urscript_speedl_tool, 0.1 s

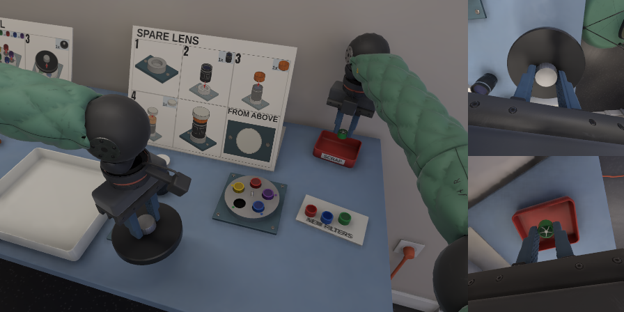R 293 517 650, 1 100 0, 86 -1 -51, 23. L -150 469 326, 0 100 0, -54 0 -84, 32. Camera 585, 1 69 73, 100 -1 0

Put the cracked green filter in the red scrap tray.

speedl(in_tool([-0.024, 0.000, 0.086, 0.00, 0.00, 0.00]), a=5) # right
rq_move(254) # right
speedl(in_tool([0.001, 0.000, 0.000, 0.00, 0.00, 0.00]), a=5) # left
rq_move(202) # left
